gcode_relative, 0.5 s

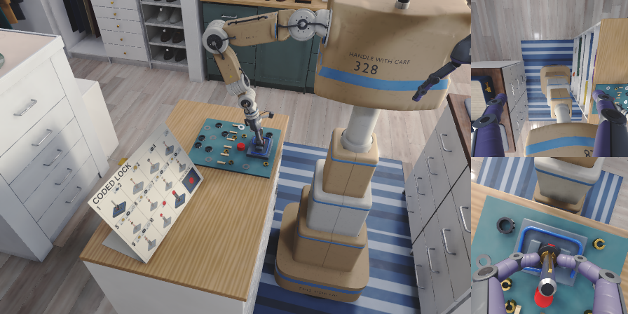R 13 -397 64, -7 28 -96, 97 23 -1, 22, tips 0 -21 130, 0 18 130. L 396 82 616, 1 0 -100, 0 -100 0, 126, tips 0 75 146, 0 -74 147. Base. Camera 1119 -258 1062, -69 -16 -70, -22 98 -1

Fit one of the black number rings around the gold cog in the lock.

T1 G91 G1 X-31.6 Y-61.1 Z53.9 A-3.1 B-3.3 C10.3 S48.5
T1 M100 (thumb) 0.0 -9.8 1.4
T1 M100 (index) 0.0 12.1 0.1
T2 G91 G1 X0.1 Y0.1 Z0.0
